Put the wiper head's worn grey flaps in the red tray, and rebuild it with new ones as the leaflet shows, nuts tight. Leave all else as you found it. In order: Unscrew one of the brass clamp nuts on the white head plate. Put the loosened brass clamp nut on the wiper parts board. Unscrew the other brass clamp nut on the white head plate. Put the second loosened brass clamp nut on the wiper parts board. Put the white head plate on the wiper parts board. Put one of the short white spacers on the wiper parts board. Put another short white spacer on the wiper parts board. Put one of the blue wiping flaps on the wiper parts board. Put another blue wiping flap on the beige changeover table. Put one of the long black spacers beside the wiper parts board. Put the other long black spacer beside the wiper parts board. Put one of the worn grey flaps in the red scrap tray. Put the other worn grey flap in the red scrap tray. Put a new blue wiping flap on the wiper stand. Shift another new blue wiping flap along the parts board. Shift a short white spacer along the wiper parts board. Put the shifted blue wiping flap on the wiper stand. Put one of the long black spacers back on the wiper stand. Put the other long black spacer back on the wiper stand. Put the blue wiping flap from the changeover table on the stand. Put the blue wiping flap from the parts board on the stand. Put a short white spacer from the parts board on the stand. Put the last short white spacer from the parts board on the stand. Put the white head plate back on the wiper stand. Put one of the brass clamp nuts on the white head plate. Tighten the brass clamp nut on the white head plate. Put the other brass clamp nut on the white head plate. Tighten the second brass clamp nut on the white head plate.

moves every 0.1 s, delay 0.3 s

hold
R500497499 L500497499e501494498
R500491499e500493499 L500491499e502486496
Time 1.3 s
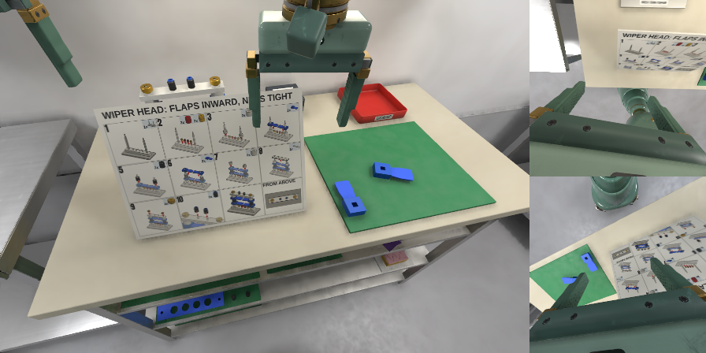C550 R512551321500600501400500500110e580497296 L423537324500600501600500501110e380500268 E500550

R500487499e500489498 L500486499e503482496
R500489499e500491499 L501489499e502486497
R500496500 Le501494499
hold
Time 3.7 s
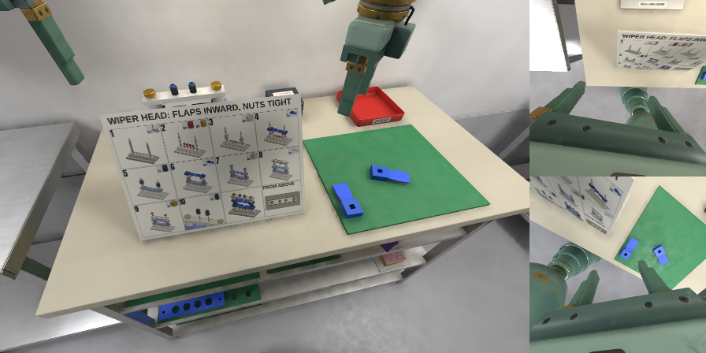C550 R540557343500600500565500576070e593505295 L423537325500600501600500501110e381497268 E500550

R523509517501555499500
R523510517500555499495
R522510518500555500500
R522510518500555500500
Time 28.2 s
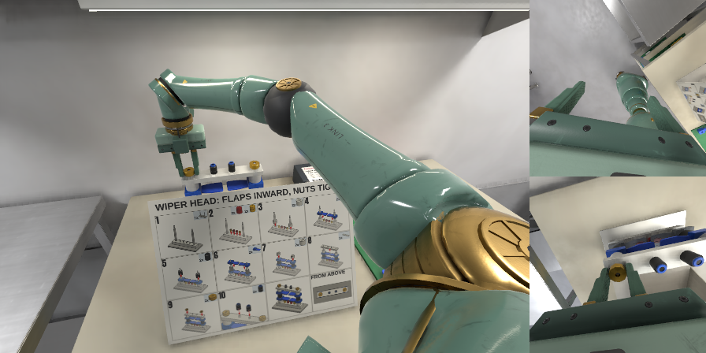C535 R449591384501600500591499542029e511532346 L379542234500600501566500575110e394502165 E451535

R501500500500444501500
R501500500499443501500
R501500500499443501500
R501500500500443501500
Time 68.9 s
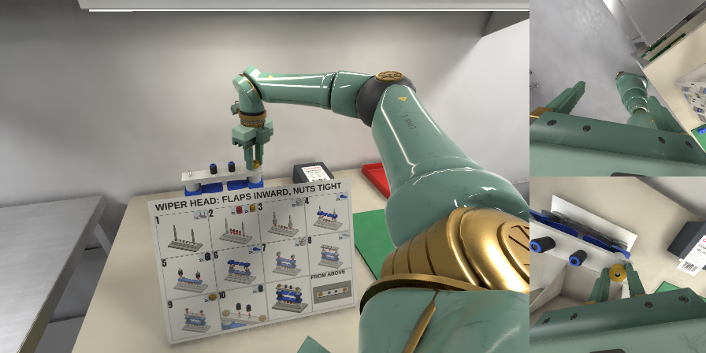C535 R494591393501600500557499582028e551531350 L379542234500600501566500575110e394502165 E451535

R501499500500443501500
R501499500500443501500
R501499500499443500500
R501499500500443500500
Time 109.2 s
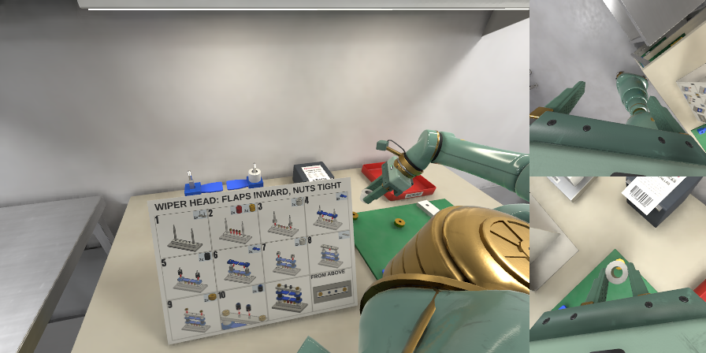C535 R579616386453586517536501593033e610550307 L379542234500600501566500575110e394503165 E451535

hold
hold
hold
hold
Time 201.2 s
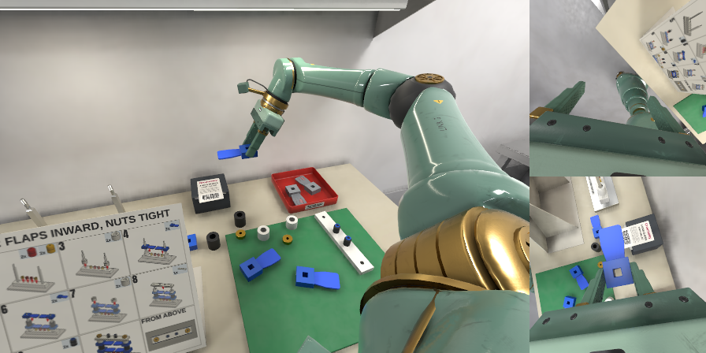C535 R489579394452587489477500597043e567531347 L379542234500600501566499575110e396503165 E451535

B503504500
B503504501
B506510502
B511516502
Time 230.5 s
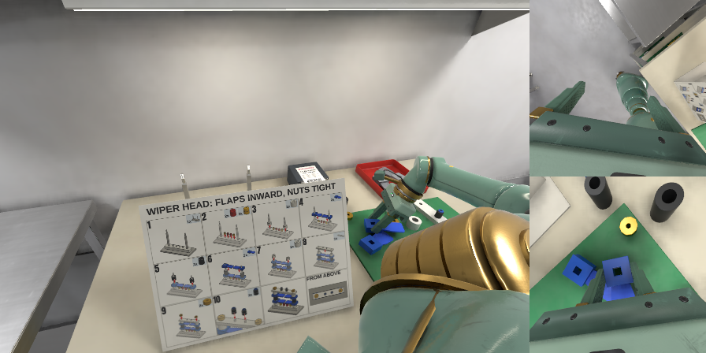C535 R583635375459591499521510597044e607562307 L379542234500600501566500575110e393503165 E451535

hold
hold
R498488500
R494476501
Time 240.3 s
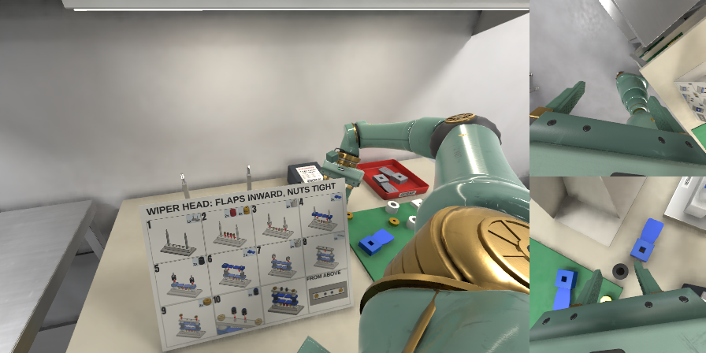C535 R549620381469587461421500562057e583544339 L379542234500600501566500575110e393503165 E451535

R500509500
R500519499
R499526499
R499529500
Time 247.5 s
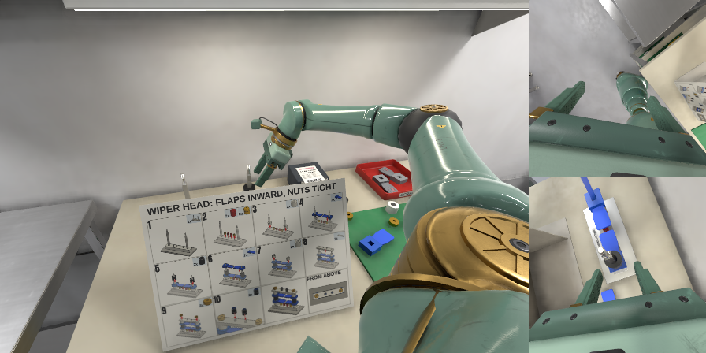C535 R498603395450587498495500600056e574543344 L379542234500600501566500575110e394503165 E451535

R564517511500533500500e531504472 Le500500500
R565518508500533500500
R564519505500532500500
R562519501500531499500
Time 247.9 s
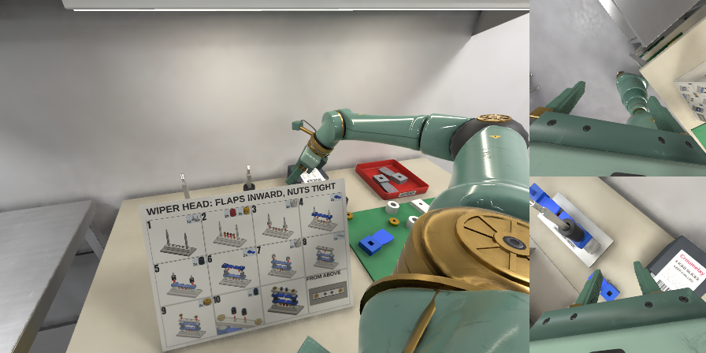C535 R525608401455587521543500590056e591543333 L379542234500600501566500575110e393503165 E451535

R557518499500529499500
R545514499500522500500
R531509498500515500500e507503491
R516504499500508500500
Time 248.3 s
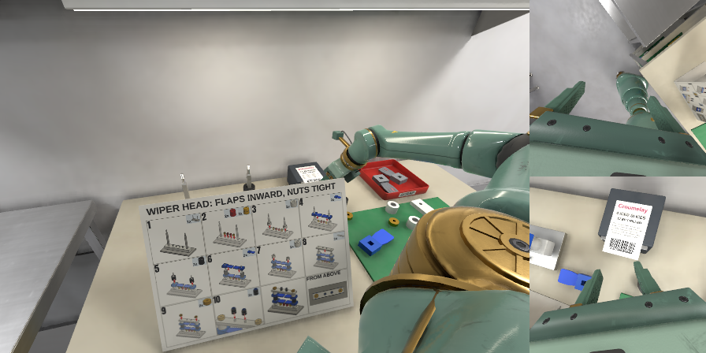C535 R553616404470587540580500560056e601544321 L379542234500600501566500575110e393503165 E451535

hold
R500500500
hold
hold
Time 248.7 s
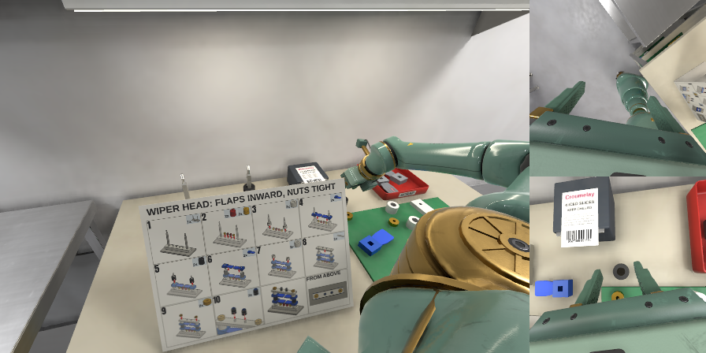C535 R567620403480586546592500539056e604544317 L378542234500600501566500575110e393503165 E451535

hold
hold
hold
R499499500
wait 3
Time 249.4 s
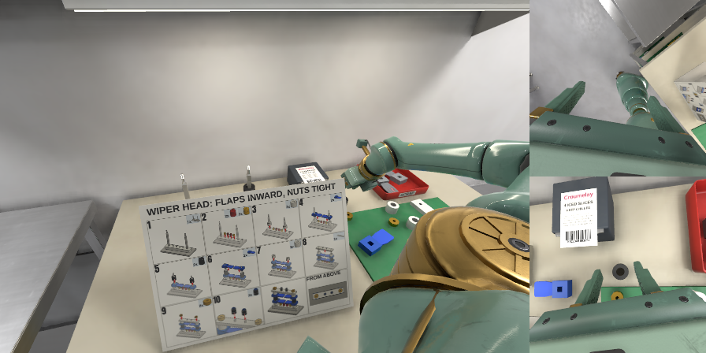C535 R567620403480586546592500539056e604544317 L378542234500600501566500575110e393503165 E451535

R500509500
R500519500
R501525500
R501528500
R501524500
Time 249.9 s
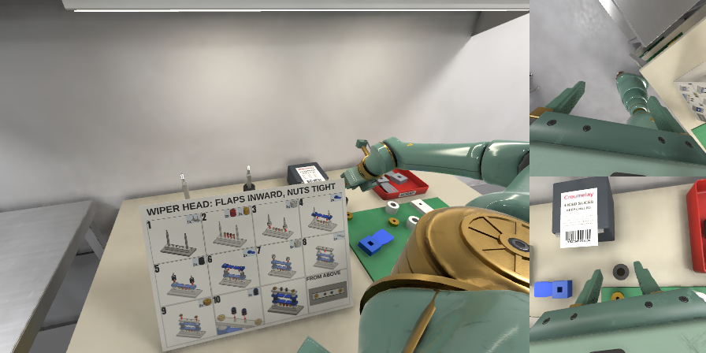C535 R567622403480586546592500539056e604544318 L378542234500600501566500575110e393503165 E451535

R500516500
R500508500
hold
hold
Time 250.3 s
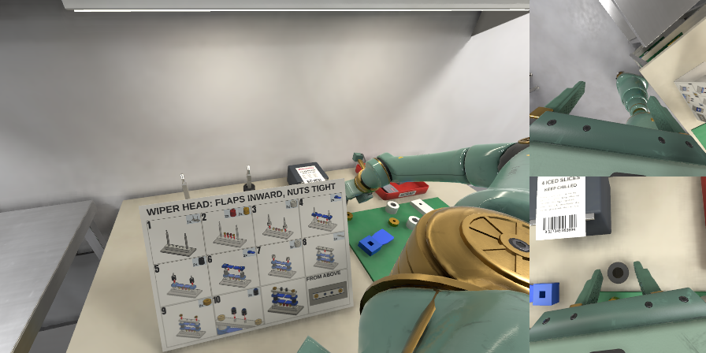C535 R567634403480586546592500539056e600546323 L378542234500600501566500575110e393503165 E451535

R500499499500500500460
R500499499500500500460
R501500500500500500460
R500500500500500500490
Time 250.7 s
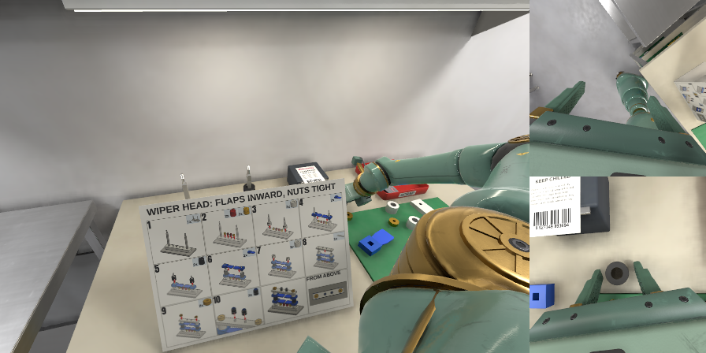C535 R567635403480586546592500539056e599546323 L378542234500600501566500575110e393503165 E451535

R500500500500500500490
R500500500500500500490
hold
hold
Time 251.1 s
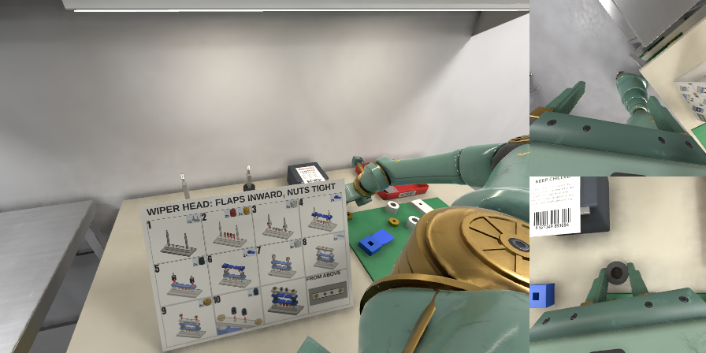C535 R567635403480586546592500539033e600546323 L378542234500600501566500575110e393503165 E451535

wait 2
R497488500500499500500
R491475501500497500500
R478465503500493499500e504499495
R464460505500489500500
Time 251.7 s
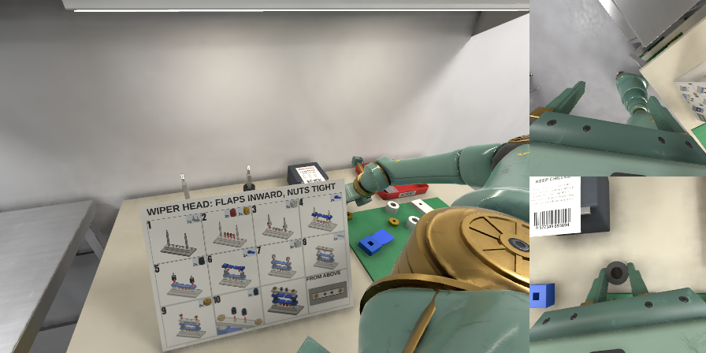C535 R567635403480586546592500539033e600546323 L378542234500600501566500575110e393503165 E451535

R455458506500486500500
R450459504500485500500
R448461503500484500500
R447462502500483500500
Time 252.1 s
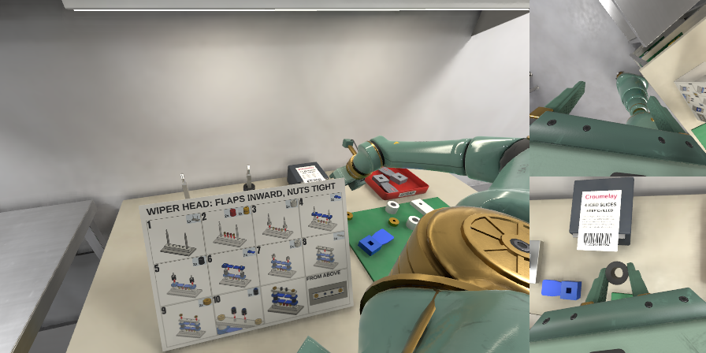C535 R553617405474587543585500553033e600544323 L379542234500600501566500575110e393503165 E451535

R446464500500482501500
R445465498500482501500
R445466496500482500500
R445468494500482500500
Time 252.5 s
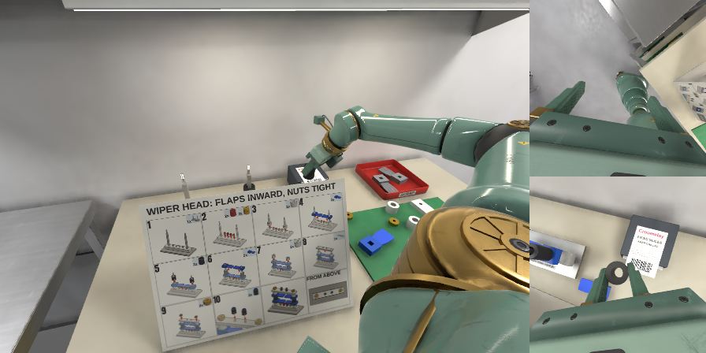C535 R530600406464587535569500572033e593543331 L379542234500600501566500575110e393503165 E451535

R444469492500482500500
R443470489500482500500
R443473487500481501500e463490520
R443475485500481501500e462488517
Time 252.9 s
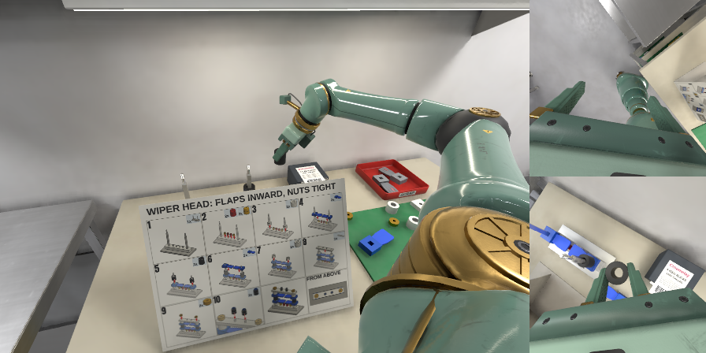C535 R508588405457587525550500587033e584541338 L379542234500600501566500575110e393503165 E451535

R443478482500481500500e457488516
R442482479500480500500
R442486476501480501500
R443492474501480501500
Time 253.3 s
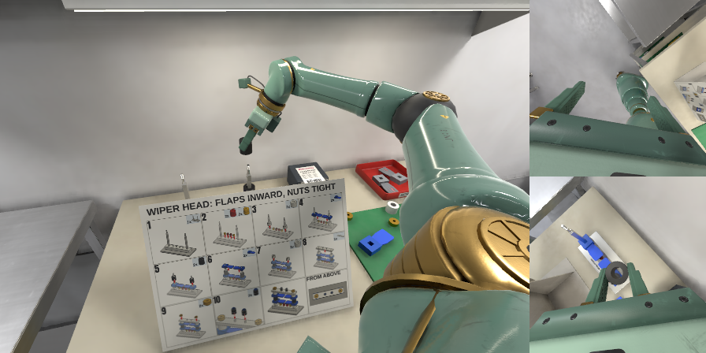C535 R483577399451587512524500597033e568537346 L379542234500600501566500575110e393503165 E451535

R446502473500481501500
R452510475500483500500
R465514481500488500500
R479514487500492501500
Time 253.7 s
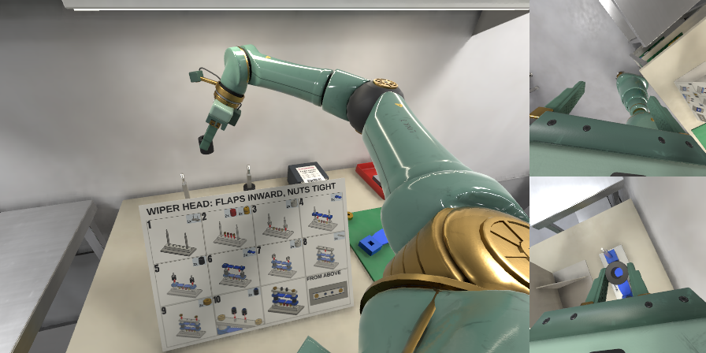C535 R455573387450587495490500599033e543534351 L379541234500600501566500575110e394503165 E451535

R492508494
hold
R501499500
hold
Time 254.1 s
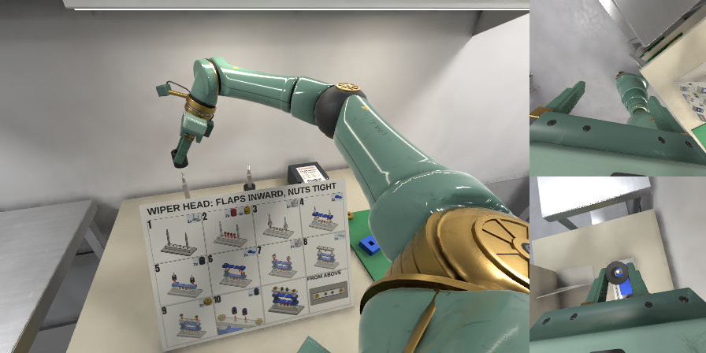C535 R444578382451587488476500597033e534535351 L379542234500600501566500575110e394503165 E451535

hold
R501508498
R501518496
R501527497
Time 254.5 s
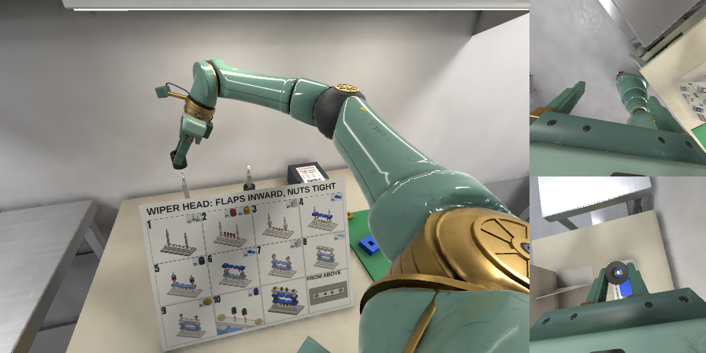C535 R444578382451586488476500597033e533536351 L379542234500600501566500575110e394503165 E451535

R500533499
R500540500
R500544500
R500543500
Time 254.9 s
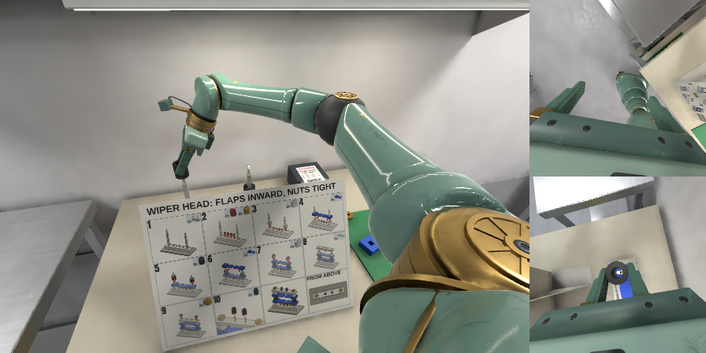C535 R444587381451586488476500597033e534539352 L379542234500600501566500575110e393503165 E451535

R501538500
R501528500
R500518500
R500508500
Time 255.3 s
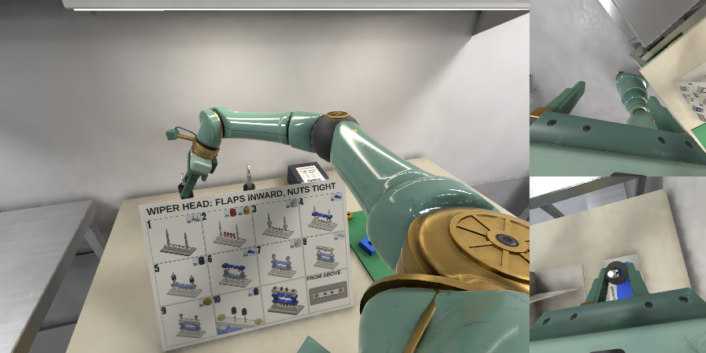C535 R444606381451586488476500597033e533548351 L379541234500600501566500575110e393503165 E451535

hold
hold
R500500500500500500523
hold
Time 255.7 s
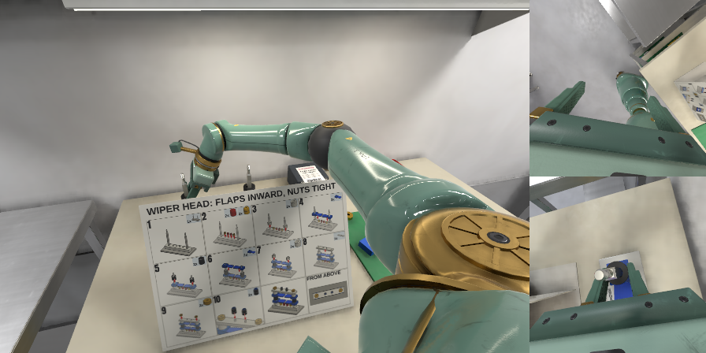C535 R444612381451586488476500597033e532552351 L379542234500600501566500575110e393503165 E451535

hold
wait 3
R501487500
R503473500
R513464500
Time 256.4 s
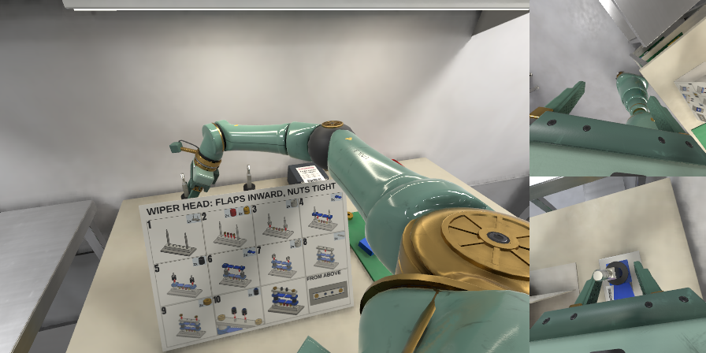C535 R444613381451586488476500597056e532552351 L379542234500600501566500575110e394503165 E451535

R526460500e526477503
R541461501
R552465502500500499506
R558472502
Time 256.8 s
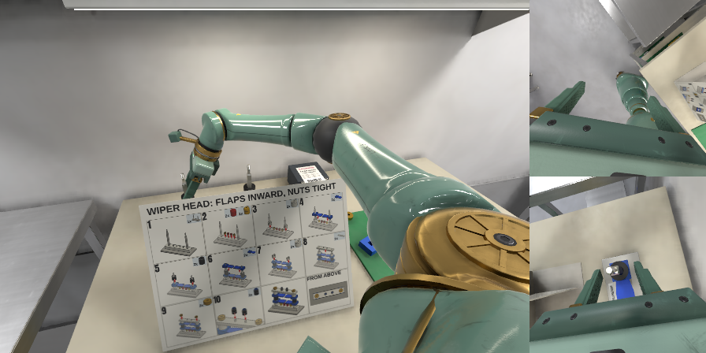C535 R447603381451586488476500597056e536548352 L379542234500600501566500575110e394503165 E451535

R561478502
R563486502499499500500
R564493502
R565502502
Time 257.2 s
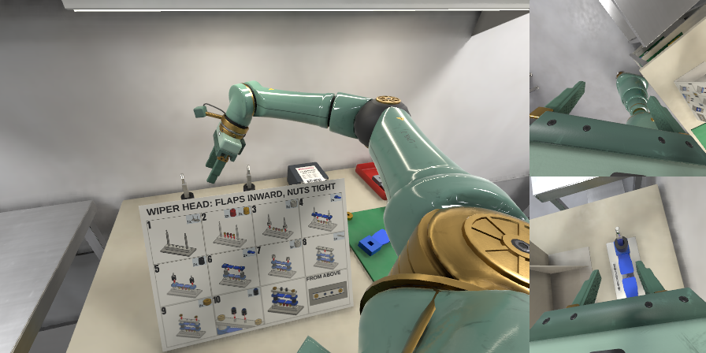C535 R470587382451587489477499597062e561540349 L378542234500600501566500575110e393503165 E451535

R563511502
R559523502500499499505
R555533501
R548542501499500500500
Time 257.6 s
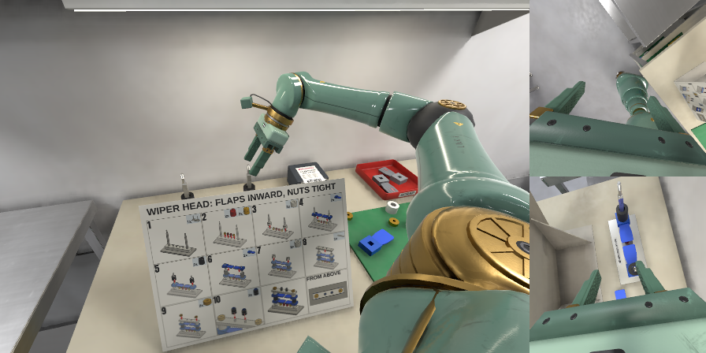C535 R494585382451586489477499597062e576540342 L378542234500600501566500575110e393503165 E451535

R541549502499500500497
R532552502
R524551501
R516541500
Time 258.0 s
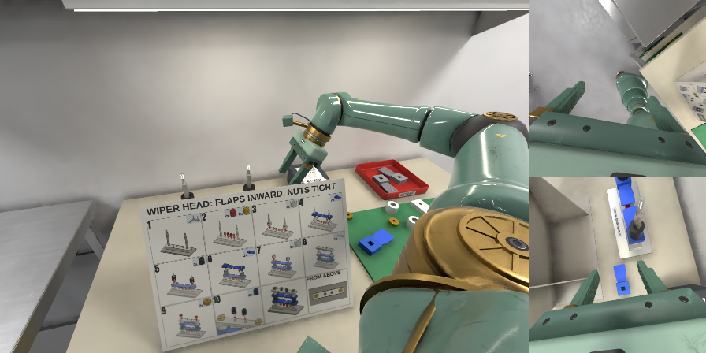C535 R520601383451586488476500597066e590542333 L378542234500600501566500575110e393503165 E451535

R510528500
R505514500
hold
hold
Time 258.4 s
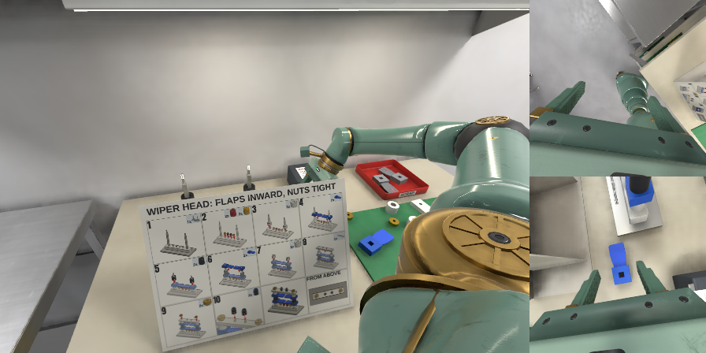C535 R529619383451586487475500597064e590543333 L378542234500600501566500575110e393503164 E451535

hold
hold
R500509500
R500519500500501500500
R500526501
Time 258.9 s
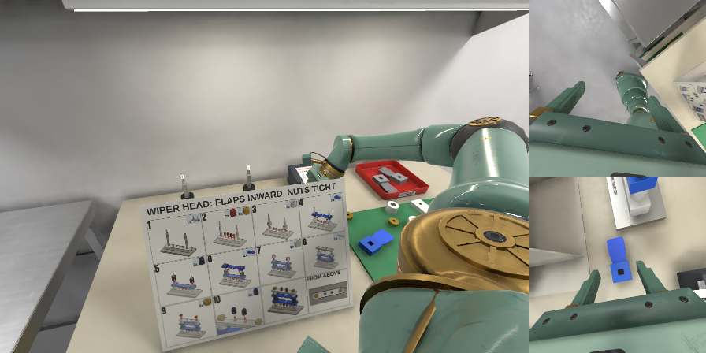C535 R530623383452587488475500597064e589544334 L378542234500600501566500575110e393503165 E451535

R500528501
R501524500
R501516499
R501508499
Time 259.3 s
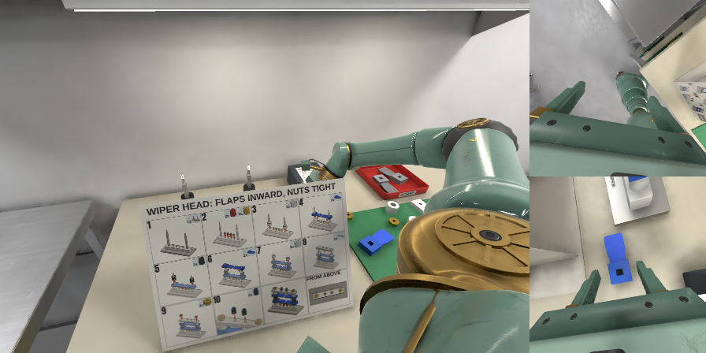C535 R530632384452587488476500597064e585546337 L379542234500600501566500575110e393503165 E451535

hold
hold
R499500500500501500460
R499500500500500500460
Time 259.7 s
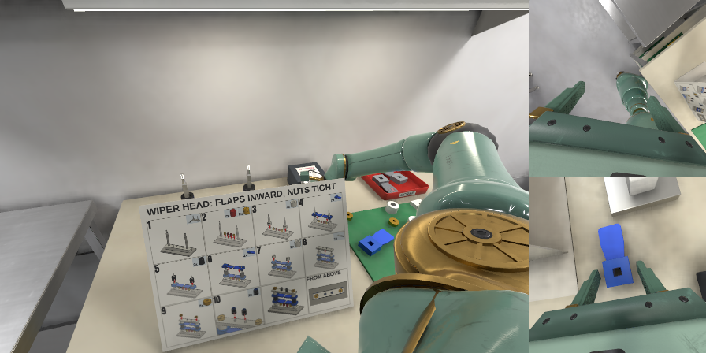C535 R530638383452587488476500597064e583547338 L379542234500600501566500575110e393503165 E451535

R500499500500500500460
R500499500500500500490
R500499500501500500490
R500499500501500500490
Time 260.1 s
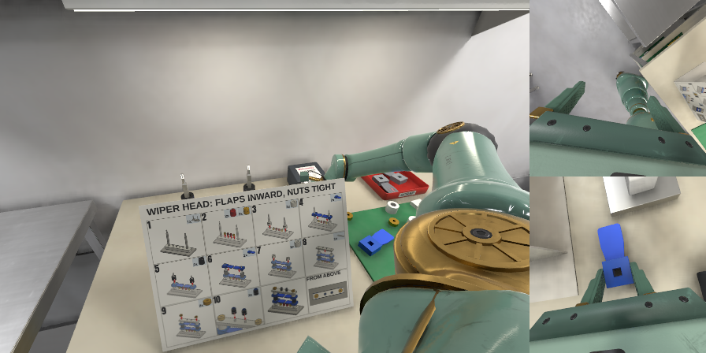C535 R530638383452587488477500597044e583548338 L378542234500600501566500575110e393503165 E451535

hold
hold
hold
hold
R500489499
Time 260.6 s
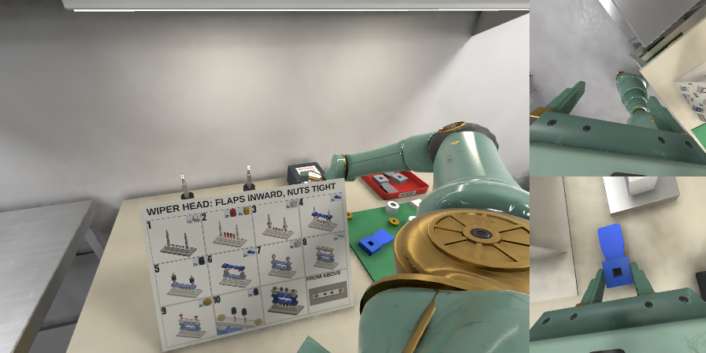C535 R530638383452587489477500597044e583547338 L378542234500600501566500575110e393503165 E451535

R500477499
R497463498
R493453497
R487448495
R482447494
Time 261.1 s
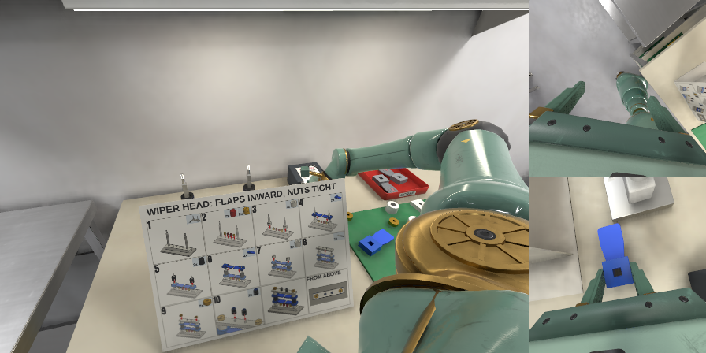C535 R529629383452587489477499597044e587545335 L378542234500600501566500575110e393503165 E451535

R476447494499499500500
R472449495
R467453497
R463456500
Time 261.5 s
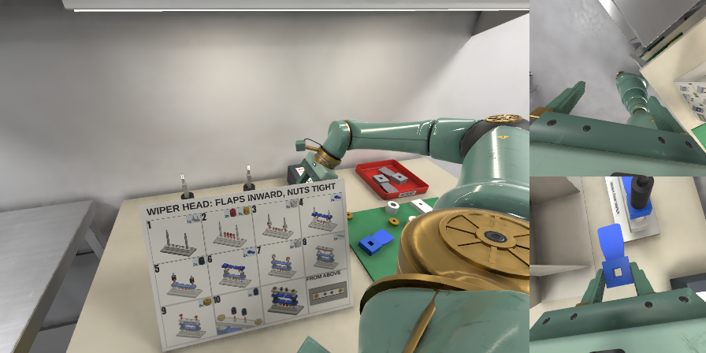C535 R522606381452587489477499597044e591542332 L378542234500600501566500575110e393503165 E451535

R460460505
R458465511
R457474517
R460485521e460496521
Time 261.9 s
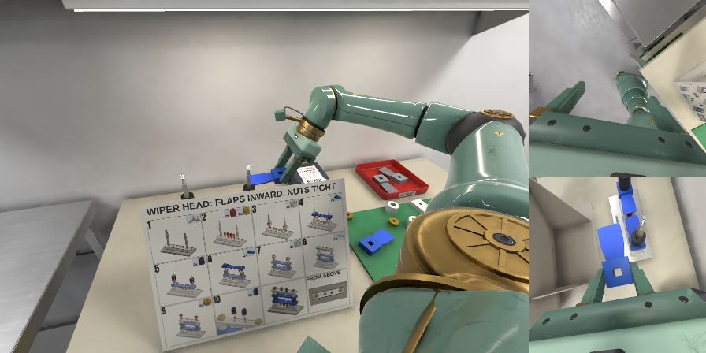C535 R509589381452587488476500597044e587541335 L379542234500600501566500575110e393503165 E451535

R471496518
R482502514
R492504507
hold
